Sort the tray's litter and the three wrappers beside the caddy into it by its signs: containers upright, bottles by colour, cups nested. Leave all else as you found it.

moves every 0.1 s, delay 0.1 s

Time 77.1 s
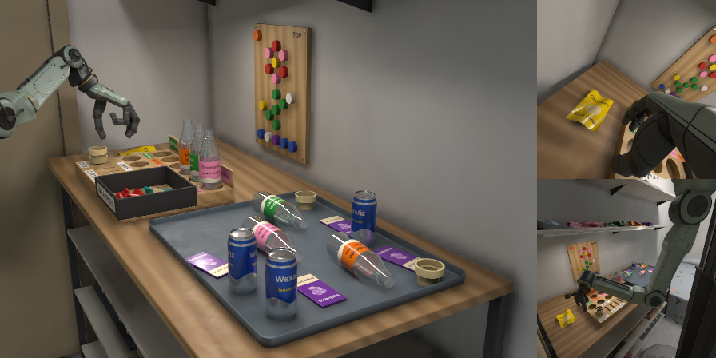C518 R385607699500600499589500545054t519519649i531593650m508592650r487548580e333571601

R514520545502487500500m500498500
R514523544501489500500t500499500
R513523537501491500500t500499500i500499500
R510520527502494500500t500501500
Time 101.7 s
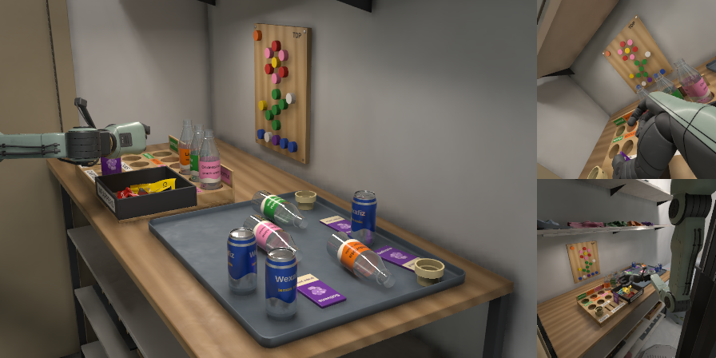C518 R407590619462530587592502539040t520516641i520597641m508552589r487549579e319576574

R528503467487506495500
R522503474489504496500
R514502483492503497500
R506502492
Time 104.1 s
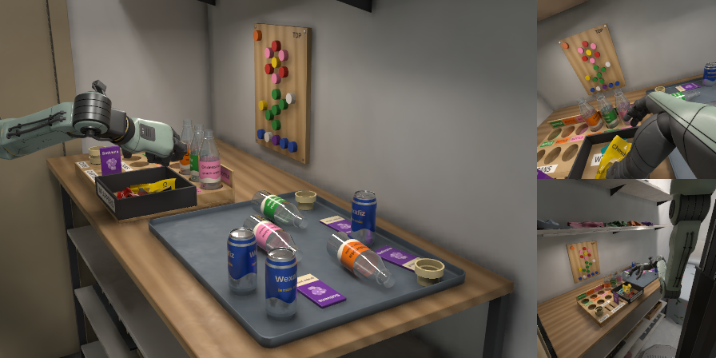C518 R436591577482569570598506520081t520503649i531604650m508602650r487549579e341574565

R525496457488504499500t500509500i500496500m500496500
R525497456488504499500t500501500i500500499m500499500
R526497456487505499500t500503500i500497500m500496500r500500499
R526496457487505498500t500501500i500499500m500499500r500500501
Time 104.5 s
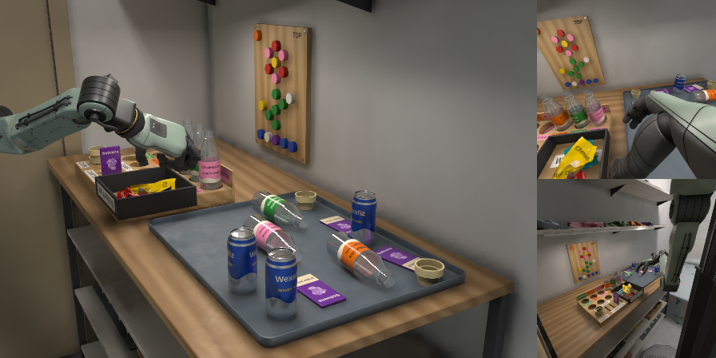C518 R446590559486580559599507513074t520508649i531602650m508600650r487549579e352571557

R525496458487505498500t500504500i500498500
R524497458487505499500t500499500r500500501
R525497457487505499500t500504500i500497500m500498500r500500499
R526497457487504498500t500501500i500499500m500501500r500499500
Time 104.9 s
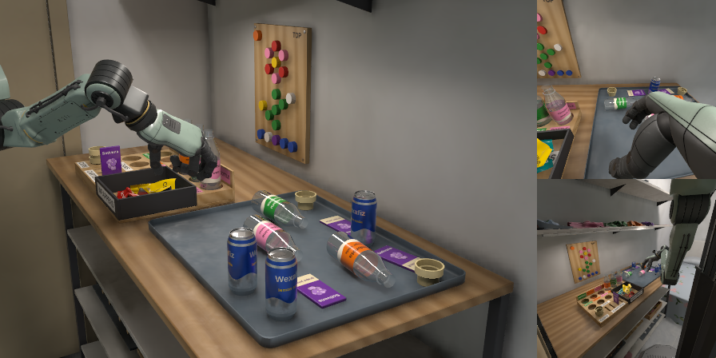C518 R457589539491590544600507505071t520510649i530600650m508599650r487549580e362566550

R526497457488504498500t500502500i500499500m500499500r500499500
R525498458488505499500t500501500i500501500m500501500r500500501
R525498458487505499500
R526498457487504498500
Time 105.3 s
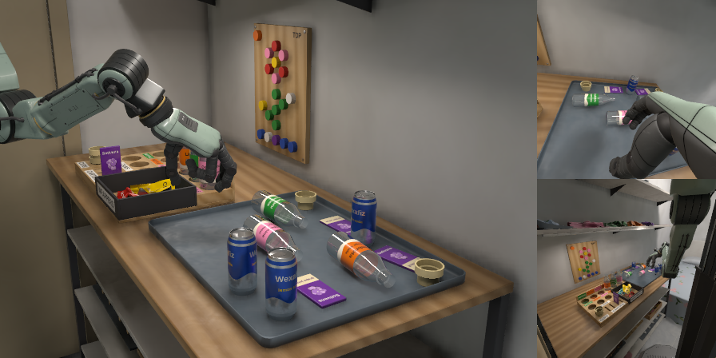C518 R469589519495596527600506497068t520512649i530599650m508599650r487548580e372559543

R526499457488504498500
R526501457488504498500
R525503458489504498500
R525507459489504498500
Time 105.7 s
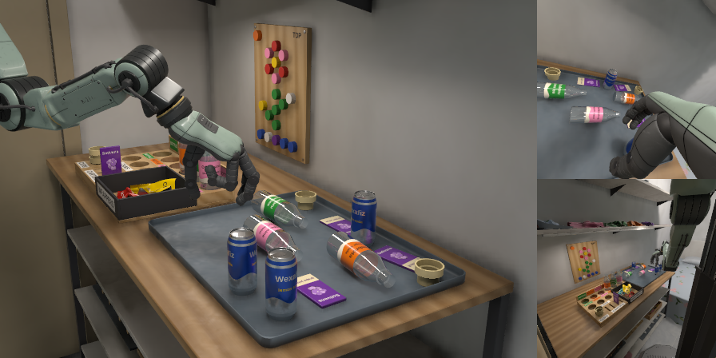C518 R481589499498599512599503491068t520512649i530600650m508599650r487548580e381550536

R523510463490503498500
R517512472493502498500
R511512482495502498500
R504507492
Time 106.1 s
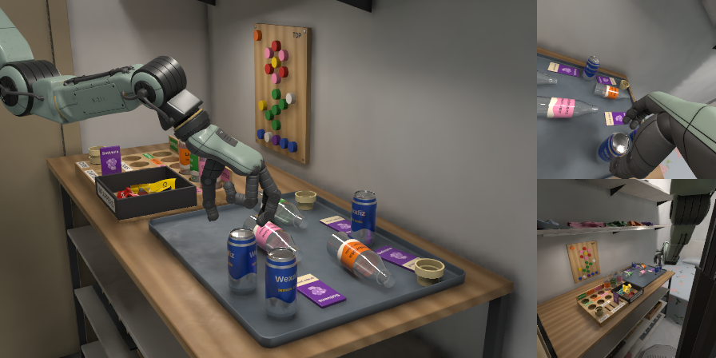C518 R489594485499600501599501487068t520512649i530600650m508599650r487548580e387543531

hold
R500501501
hold
hold
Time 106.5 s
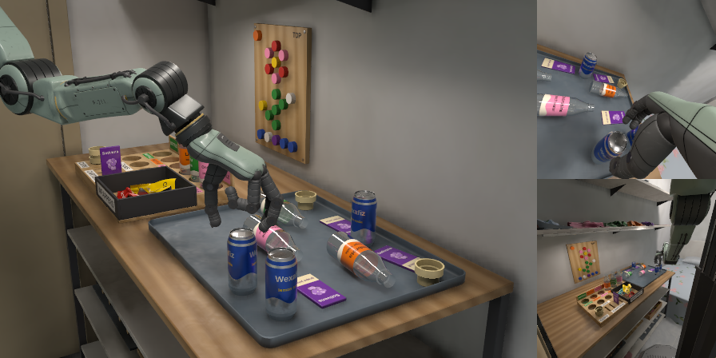C518 R489594485500600500599500486068t520512649i530600650m508599650r487548580e386543531

R501507502
R502513503t500501500i500498500m500498500
R501515502t500504500i500495500m500495500
R501515501m500495500
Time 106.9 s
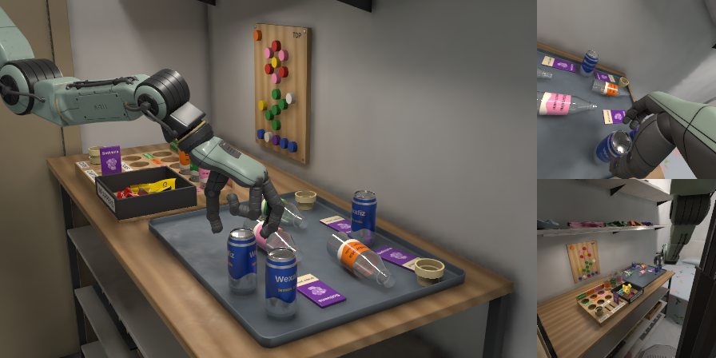C518 R489599486500600500599500486065t520513649i530598650m508598650r487548580e387543532

R500516500t500504500i500495500m500495500
R500514500t500504500i500495500m500495500
R500508500t500504500i500495500m500495500
Rt500504500i500495500m500495500
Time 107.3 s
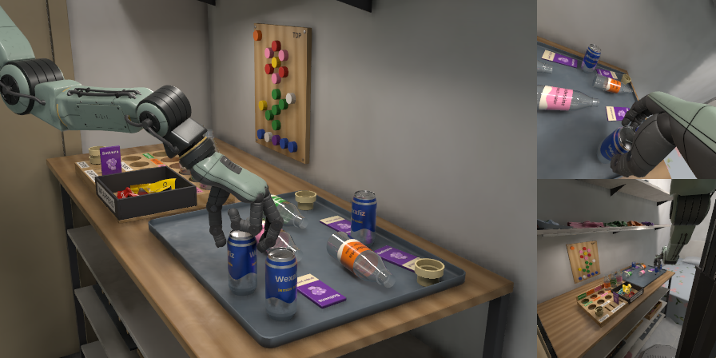C518 R490605486500600500599500486054t520518649i530591650m508591650r487548580e387543532

Rt500504500i500495500m500495500
Rt500504500i500495500m500495500
Rt499500500i500495500m500495500
Rt500501500i501500500m500499500
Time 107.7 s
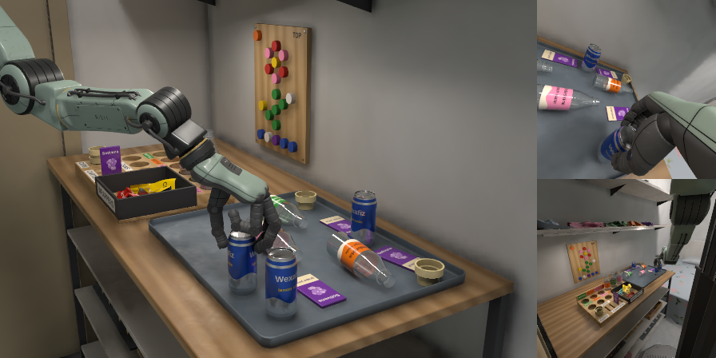C518 R490605486500600500599500486047t519519649i531586650m508586650r487548580e387543532

Rt500506499i500499500m500499499r500500498
Rt501511498i500498499m500498498r500500496
R499498500t501512498i499496499m500496498
R499491500i499495499m500495499r500500496
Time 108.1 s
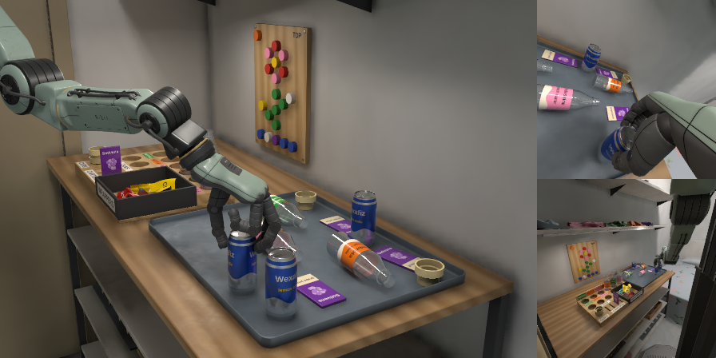C518 R490605486500600500599500486045t520522648i531587650m508587649r487548577e387543532

R499483502i499494499m500493499r500500497
R495477512500500501500r500500497
R489474523t500510499r500500497
R484478534500499502500
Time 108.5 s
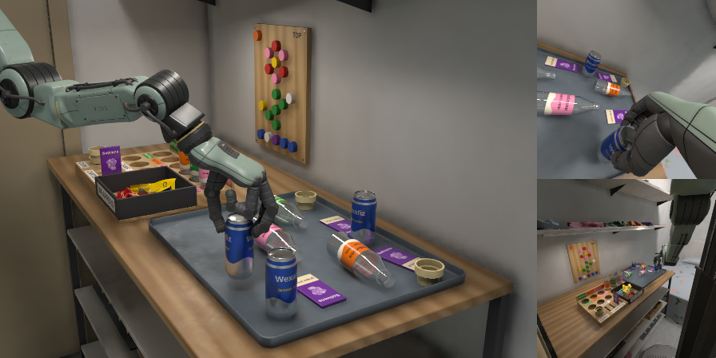C518 R486594493500600500599500486045t520522649i531586650m508586650r487548573e384548535

R480484543500499503500m500495499r500501497
R478489547500499503500
R477492548501499503500r500501497
R477495549501499503500
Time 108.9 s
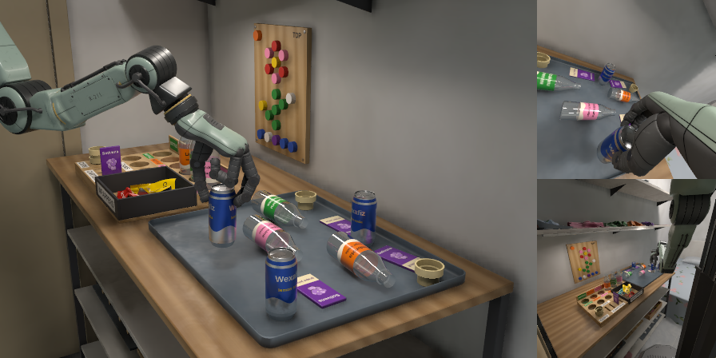C518 R476589513496600499599503488045t520522649i531586650m508586650r487550570e376558546

R477496549r500501498
R477496549500499502500
R477496550500499503500
R477496550r499502499
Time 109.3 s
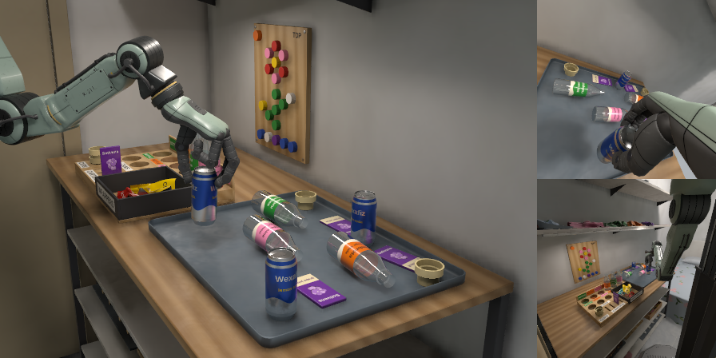C518 R467587532494600499599505488045t520522649i531586650m508586650r487550568e367565557

R478497549
R478498549
R477498549
R477498549
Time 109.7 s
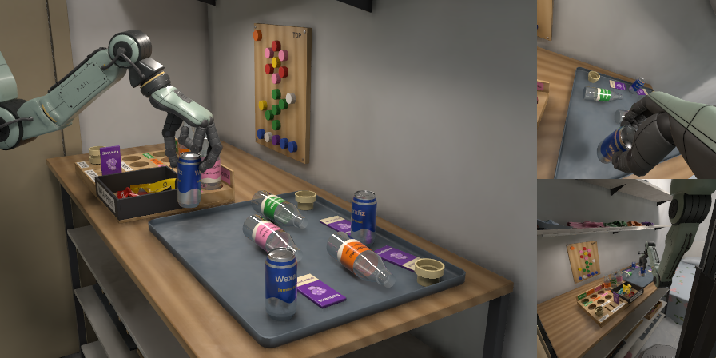C518 R456586556494600499599506489045t520522649i531586650m508586650r486552567e357570566

R477498550
R477498549501500500500
R477498549
R478498549501500499500
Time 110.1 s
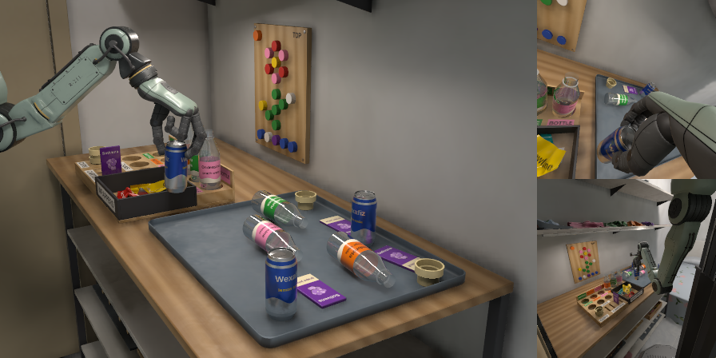C518 R445585578495600499599505488045t520522649i531586650m508586650r486552567e347573573

R478498549502500499500
R477498549502499499500
R477497548502499498500
R478497548
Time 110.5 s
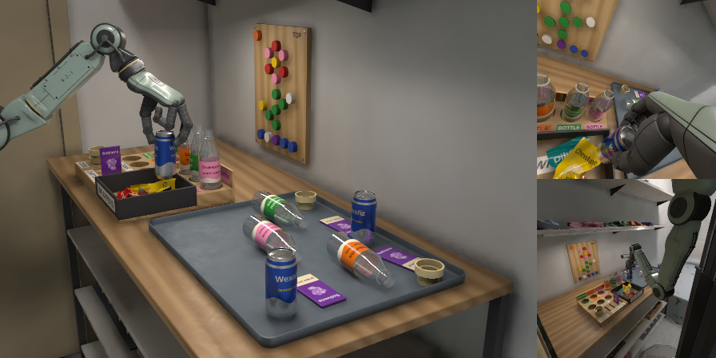C518 R436584597498600500599502489045t520522649i531586650m508586650r486552567e339575577

R478497549501500499500
R479498549502500499500
R479499549502500499500
R479501549
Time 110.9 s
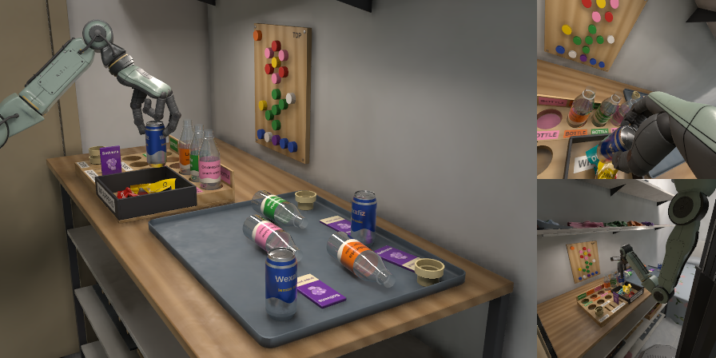C518 R426583622500600502599500488045t520522649i531586650m508586650r486552567e336575580

R479504548501500500500
R481511546500501500500
R482520543
R486523532499501501500
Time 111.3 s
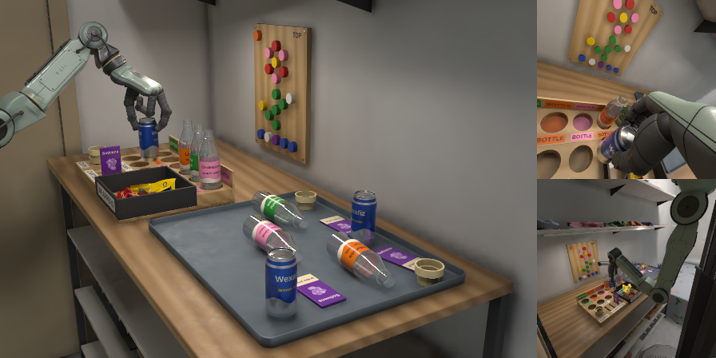C518 R418588639501600501599499487045t520522649i531586650m508586650r486552567e336574585

R491521521
R495513511
hold
hold
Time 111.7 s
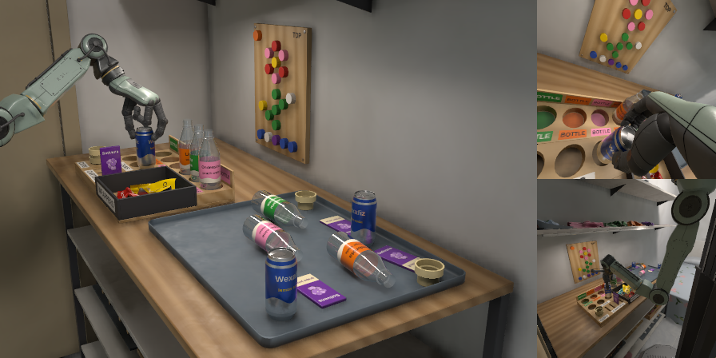C518 R415594645500600500599500486045t520522649i531586650m508586650r486552567e335574586

hold
hold
R501503501499500500500
R501505502498500499500
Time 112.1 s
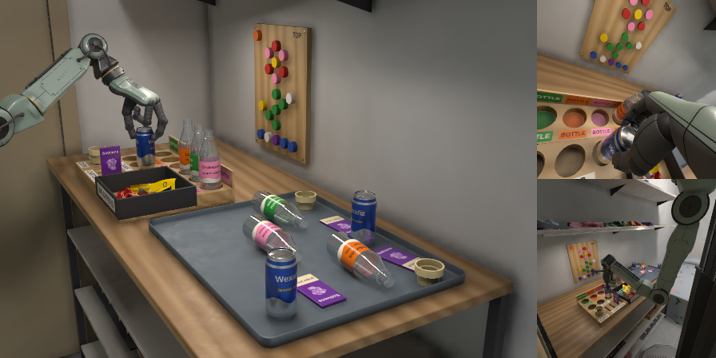C518 R415595645500600500599500486045t520522649i531586650m508586650r486552567e335574586

R501507502498500499500
R500508501
R500511500
R500513500
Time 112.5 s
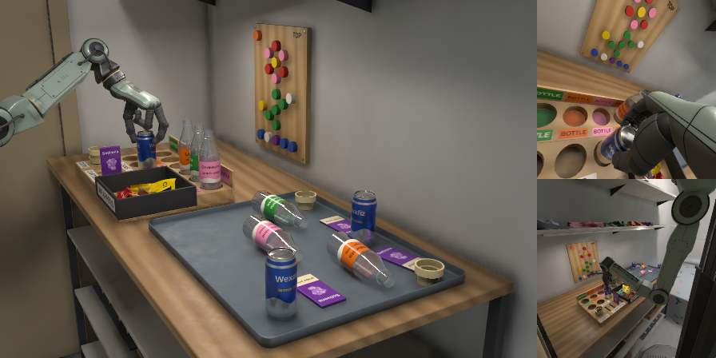C518 R416598646501600498599499486045t520522649i531586650m508586650r486552567e334574585

R500513500
R499512500i500496499m499494498
R499508500
hold
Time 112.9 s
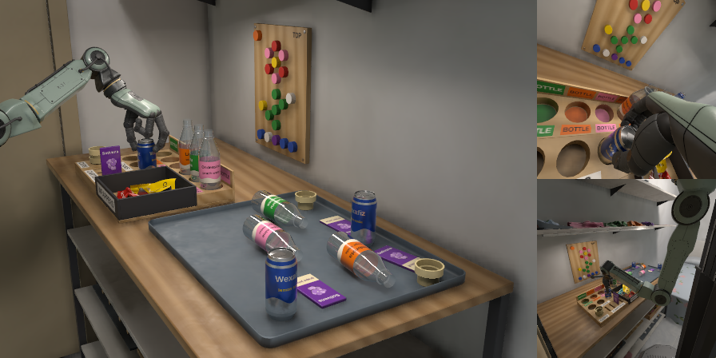C518 R415603646501600498599499486045t520522649i531586650m507586650r486552567e333575584

hold
hold
Rt500510499i500496500m500495499
Rt500504500i500498500m500498500
R501499500t500499500i500500499m500501500
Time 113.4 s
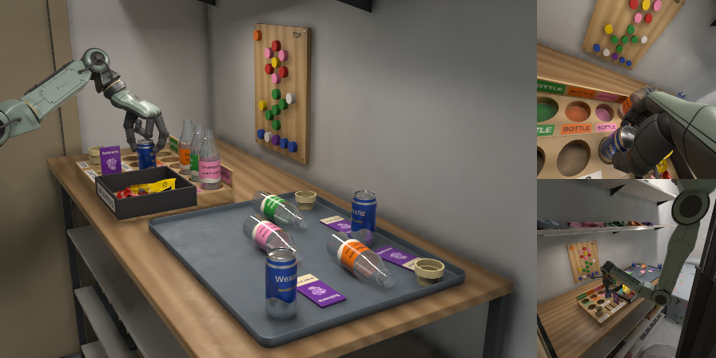C518 R415603646501600498599499486045t520522649i531586650m507586650r486552567e333575584

Ri500501500
hold
Rt500499500i500501500m500501500
Rt500498500i500502500m500502500
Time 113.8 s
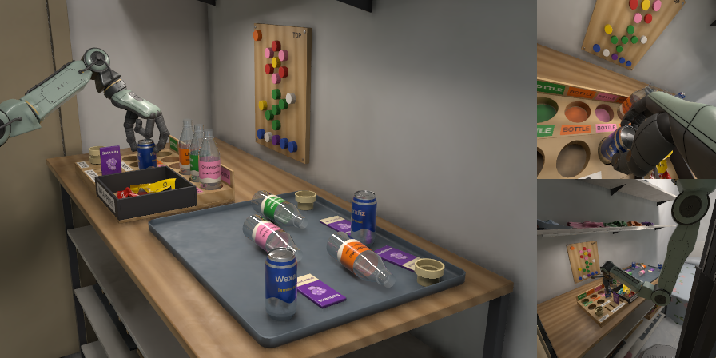C518 R416603646501600498599499486049t520520649i531587650m507588650r486552567e333575584

Rt500495500i500506500m500507500r500499502
Rt500493500i500509501m500510500r500498506
Rt500496500i500508500
Rm501504500r501499506
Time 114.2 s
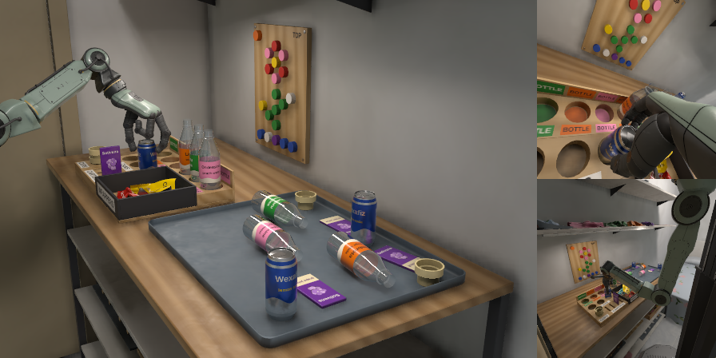C518 R416603646501600498599499486063t519514649i531596650m507597650r486550572e333575584

Rr501499506
Rr501499505
Rr500499504
R500499500r500499502
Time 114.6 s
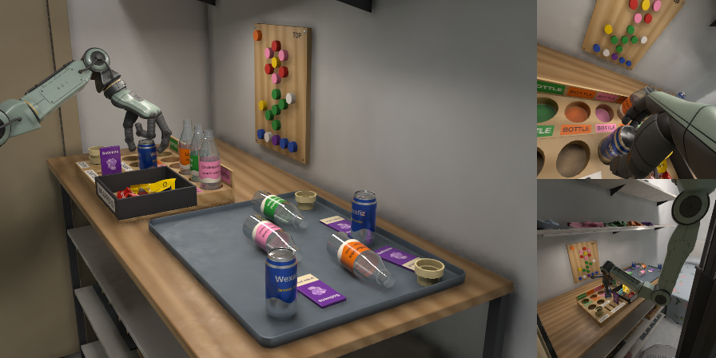C518 R416603646501600498599499486065t519514649i531597650m508598650r487549578e333575584

hold
hold
R499493500
R499485500
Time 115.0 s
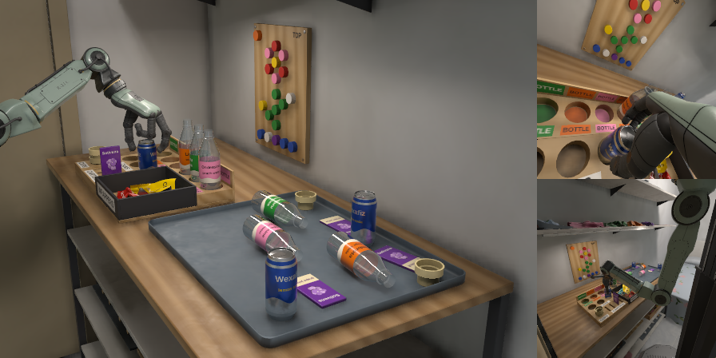C518 R415602646501600498599499486065t519514649i531597650m508598650r487548579e334575584

R499477500500499500500
R497472502500498501500
R488472509499493501500
R479475517499487501500
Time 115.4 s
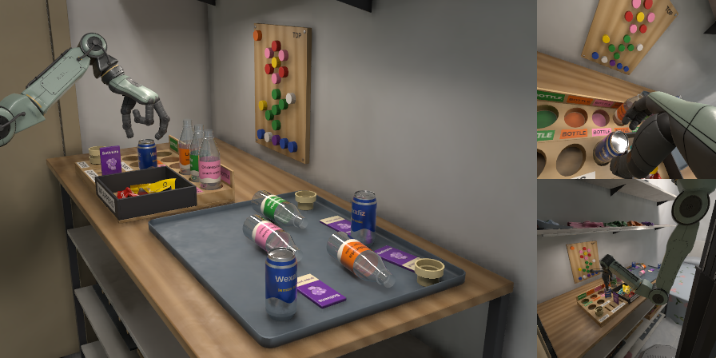C518 R413590648500600498600499491065t519514649i531597650m508598650r487548579e336574587

R474483520499483502500
R473492520498483503500
R478497516499487502500
R485499511499491501500
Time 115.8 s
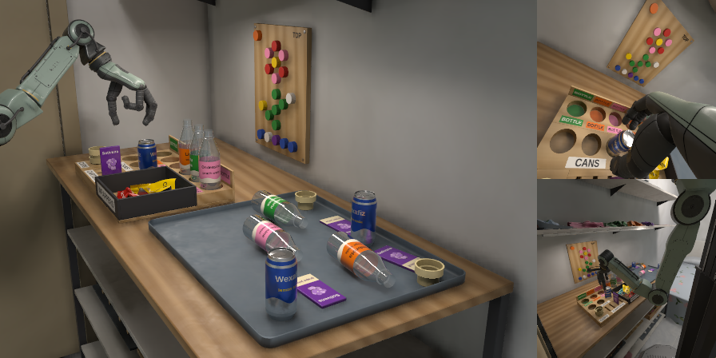C518 R401585656499600496599502516065t519514649i531597650m508598650r487548579e334574588

R492500506500495501500
hold
hold
hold
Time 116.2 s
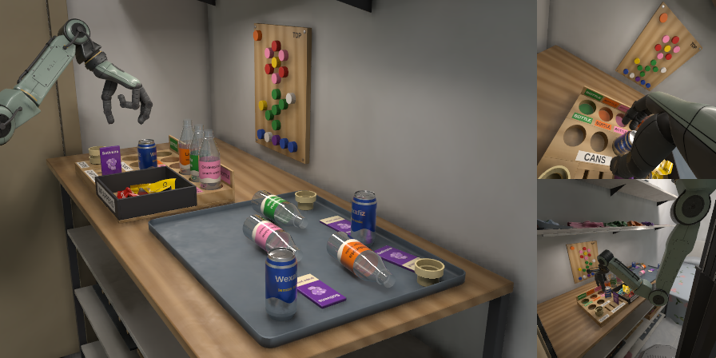C518 R400585657498600496598502519065t519514649i531597650m508598650r487548579e334574588

hold
B498500496
B496500490
B493500482
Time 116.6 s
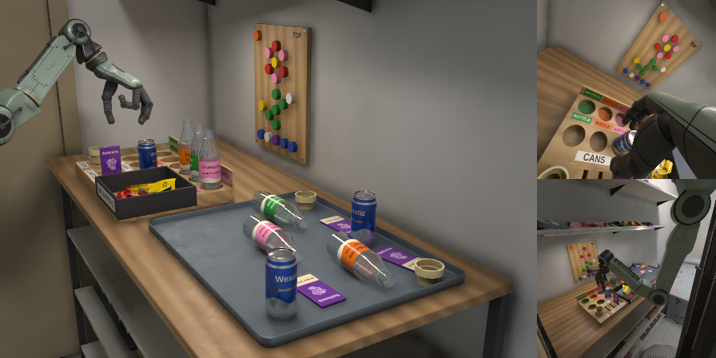C518 R401585656498600496598502518065t519514649i531597650m508598650r487548579e334574587

B490500475
B486500468
R500500499 B484501462
B482501456
